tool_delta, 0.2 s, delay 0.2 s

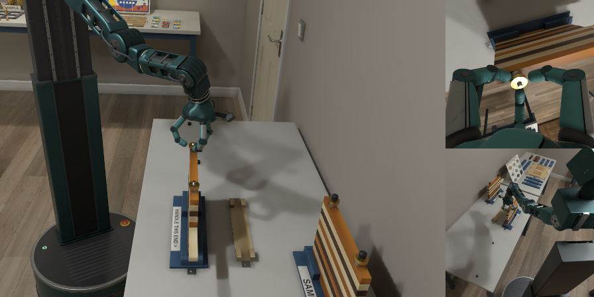R -52 638 1095, -15 97 -20, -59 -26 -77, 33, tips 0 -25 136, 21 12 136, -21 12 136. Base. Camera 864, 3 50 87, 100 -6 0

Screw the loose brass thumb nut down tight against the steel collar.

R503499500500526400501t500500501i501500501m499500500 B500500500
